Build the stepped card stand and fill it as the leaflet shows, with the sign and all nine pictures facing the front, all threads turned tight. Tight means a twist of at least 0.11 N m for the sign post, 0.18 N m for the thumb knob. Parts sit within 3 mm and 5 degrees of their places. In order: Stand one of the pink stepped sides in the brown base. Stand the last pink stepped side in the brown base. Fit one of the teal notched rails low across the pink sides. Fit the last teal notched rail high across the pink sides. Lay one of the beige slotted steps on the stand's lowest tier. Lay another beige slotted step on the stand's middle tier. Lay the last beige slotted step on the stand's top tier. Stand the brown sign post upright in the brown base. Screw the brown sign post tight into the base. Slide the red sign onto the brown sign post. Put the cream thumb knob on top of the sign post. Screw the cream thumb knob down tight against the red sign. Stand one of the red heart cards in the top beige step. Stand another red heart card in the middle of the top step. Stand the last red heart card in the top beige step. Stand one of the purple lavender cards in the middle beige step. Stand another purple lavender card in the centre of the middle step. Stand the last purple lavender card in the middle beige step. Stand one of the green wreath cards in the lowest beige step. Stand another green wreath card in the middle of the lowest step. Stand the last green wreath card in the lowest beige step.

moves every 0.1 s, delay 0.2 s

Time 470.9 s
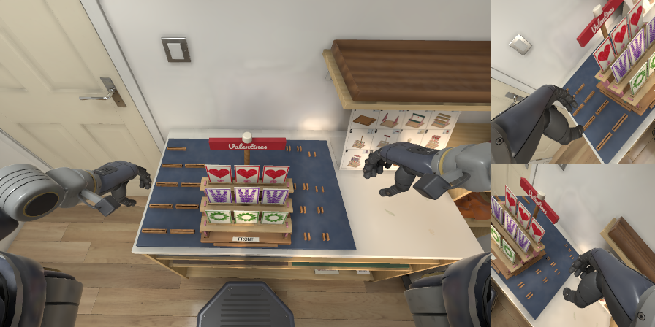C555 R574596311500600499471501596032t515523624i521570626m504570625r488571622l473573609e614597240 L430617315500600501468501405036t515479624i523427625m506428625r490460566l479461560e376559228 E500554

hold
hold
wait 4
L501500498
hold
hold
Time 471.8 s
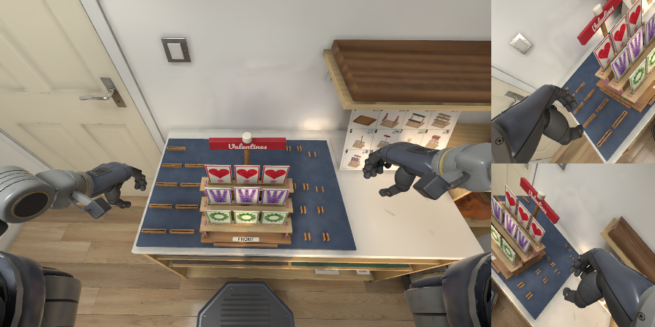C555 R574596311500600499471501596032t515523624i521570626m504570625r488571622l473573609e614597240 L428617314501600501467501406036t515479624i523427625m506428625r490460566l479461560e376557224 E500554

hold
L505498500501499500500t500496500i500504500m500505500
L512496503501498500500
L523493506502497499500t500496500i500504500
L533491508503496499500t500497500i500501500m500502499r500500499e494513535
L542489510503495499500t500499500i500501500m501500500r500500499e495517553
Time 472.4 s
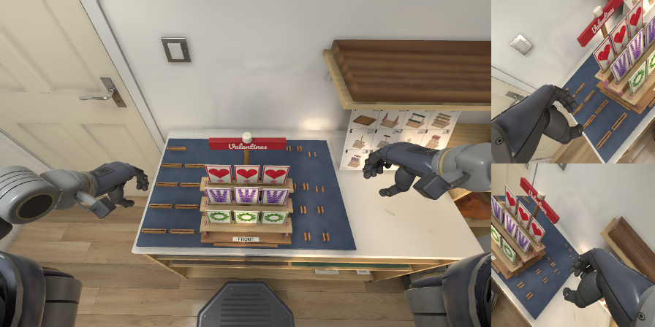C555 R574595311500600499471501596032t515523624i521570626m504570625r488571622l473573609e614597240 L431616315501600501468501405030t515476624i523430625m506432625r490460566l479461560e376558227 E500554

L548487512504494499500t500498500i500501500m500501500e500522570
L550487512504493499500t500501500i500499500m500499500r500500501e509521582
L551487511504493499500t500497500i500502500m500502500r500499500l500500499e520517589
L551488511505493499500t500501500i501501500m500499500r500500501l500499500e533512590
L551491512505493499500e546509585
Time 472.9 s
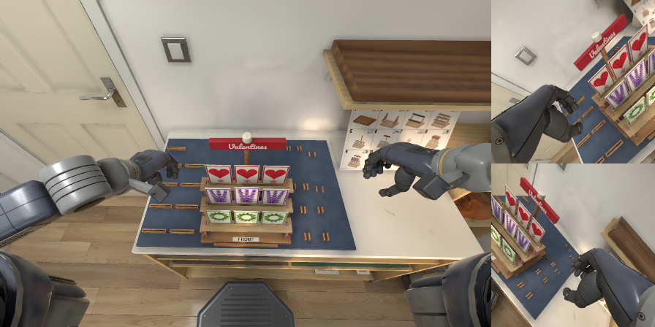C555 R574596311500600499471501596032t515523624i521570626m504570625r488571622l473573609e614597240 L454610321502600508478508403026t515473624i523432625m506433625r490460566l479461560e376568258 E500554

L552494512504494500500t500501500m500499500e556506577
L552497512504494500500e562503565
L552502513505494499500l500501500e563504550
L550507513504495500500e560505537
L541513511503496500500e548505524
